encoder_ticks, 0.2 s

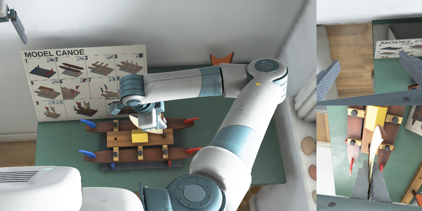R joints 64 41 -93 126 63 -103 2, 428 -239 213, -3 -30 -95, 100 -9 0, 6. L joints 74 30 -67 78 73 -101 44, 711 218 359, 0 0 -100, 0 -100 0, 128. Torso joints 901. Base. Camera -23 -158 1362, 41 -6 -91, -15 -99 0
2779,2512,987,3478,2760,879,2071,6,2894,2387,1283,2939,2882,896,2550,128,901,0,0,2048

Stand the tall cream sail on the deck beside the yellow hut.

2779,2510,987,3476,2762,877,2071,20,2894,2387,1283,2939,2882,896,2549,128,901,0,0,2048
